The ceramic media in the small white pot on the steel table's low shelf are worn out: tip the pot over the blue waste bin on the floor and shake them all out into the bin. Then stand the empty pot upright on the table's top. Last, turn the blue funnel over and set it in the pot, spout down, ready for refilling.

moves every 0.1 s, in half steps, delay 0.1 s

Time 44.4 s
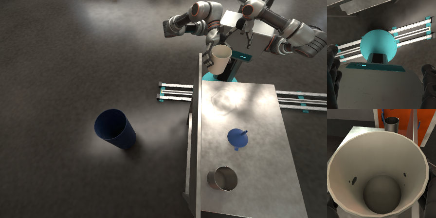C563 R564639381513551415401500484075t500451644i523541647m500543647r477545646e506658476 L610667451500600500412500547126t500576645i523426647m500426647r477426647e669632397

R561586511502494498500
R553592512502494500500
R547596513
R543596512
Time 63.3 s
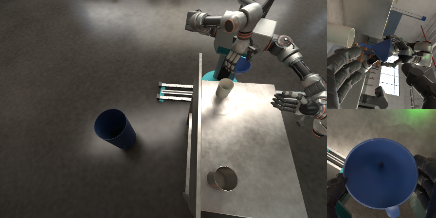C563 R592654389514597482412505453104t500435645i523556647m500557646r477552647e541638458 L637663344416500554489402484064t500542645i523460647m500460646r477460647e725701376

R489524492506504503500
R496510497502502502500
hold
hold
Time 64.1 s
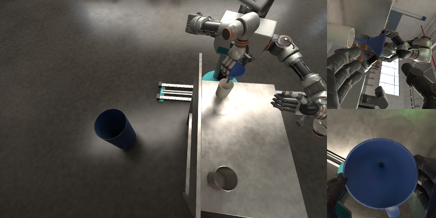C563 R589660387510598486410503456104t500435645i523556647m500557646r477552647e540640457 L637663344416500554489402484064t500542645i523460647m500460646r477460647e725701376

R502572502498500502500
R500574500
R500568500
R500554500
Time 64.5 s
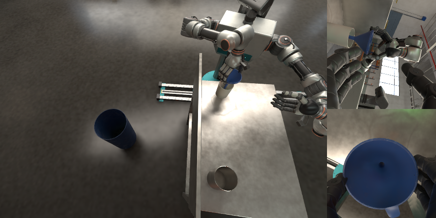C563 R590675388509598485410502456104t500435645i523556647m500557646r477552647e534645457 L637663344416500554489402484064t500542645i523460647m500460646r477460647e725701376

R500540500
R500526502 L500500500
R500518500
R498512500t500510501i500496500m500491501
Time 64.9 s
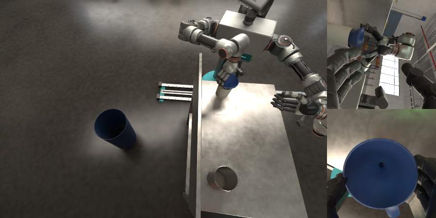C563 R590684388509598485410502456104t500435645i523556647m500557646r477552647e530650456 L637663344416500554489402484064t500542645i523460647m500460646r477460647e725701376

R500508500
hold
R500500500
hold
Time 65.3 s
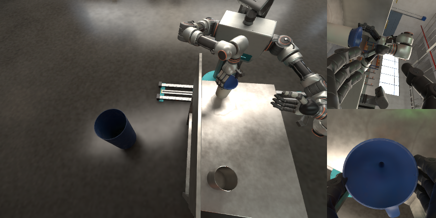C563 R589686388509598485410502456104t500436645i523556647m500557646r477552647e530651456 L637663344416500554489402484064t500542645i523460647m500460646r477460647e725701376

hold
R500502500t500505501i500498500m500495501r500499500
R500504500t500500501i500500501m500500501r500500501
Rt500499500i500501500m500501500r500501500
R500500500t500499500i500502500m500501500r500502500
R500496500t500499500i500502500m500502500r500502500
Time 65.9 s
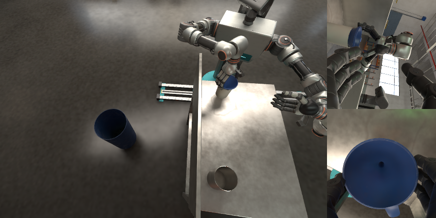C563 R589687388509598485410502456107t500434645i523557647m500559647r477553647e530651456 L637663344416500554489402484064t500542645i523460647m500460646r477460647e725701376

R500494500t500498500i500503500m500502500r500503500
R500484500t500493500i500509500m500508500r500512500
R500472502t500492500i500512500m500508501r500513500
R499458504t500495501i500513500m500511500r500515500
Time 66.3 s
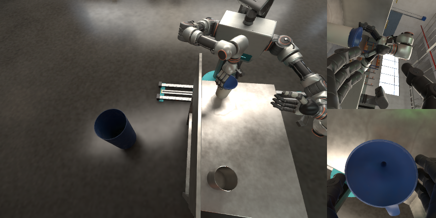C563 R589685388509598485410502456114t500431644i523561647m500563647r477558648e530650456 L637663344416500554489402484064t500542645i523460647m500460646r477460647e725701376

R500446502t500498501i500507500r500510499
R497432504t500498500i500503500
R497420504t500499500
R499426504
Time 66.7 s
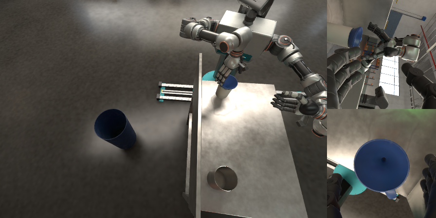C563 R589673389510598485410502456126t500425645i523574647m500574647r477573647e533645457 L637663344416500554489402484064t500542645i523460647m500460646r477460647e725701376

R499440504
R500456502
R498470500
R500484500
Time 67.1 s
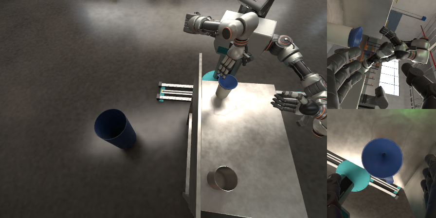C563 R589660389510598485410502456126t500424645i523574647m500574647r477574647e539639458 L637663344416500554489402484064t500542645i523460647m500460646r477460647e725701376

hold
hold
hold
hold
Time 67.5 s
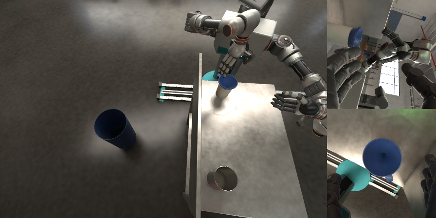C563 R589658389509598485410502456126t500424645i523574647m500574647r477574647e540638458 L637663344416500554489402484064t500542645i523460647m500460646r477460647e725701376

hold
hold
hold
hold
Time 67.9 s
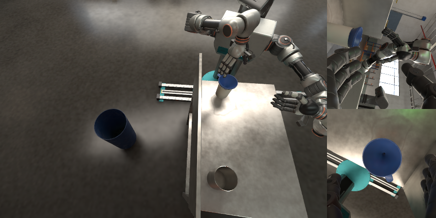C563 R589658389509598485410502456126t500424645i523574647m500574647r477574647e540638458 L637663344416500554489402484064t500542645i523460647m500460646r477460647e725701376

hold
hold
hold
hold
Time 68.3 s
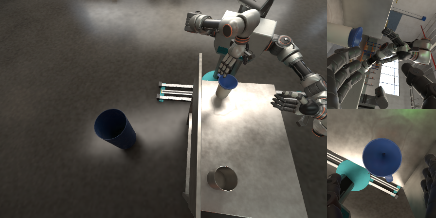C563 R589658389509598485410502456126t500424645i523574647m500574647r477574647e540638458 L637663344416500554489402484064t500542645i523460647m500460646r477460647e725701376

done
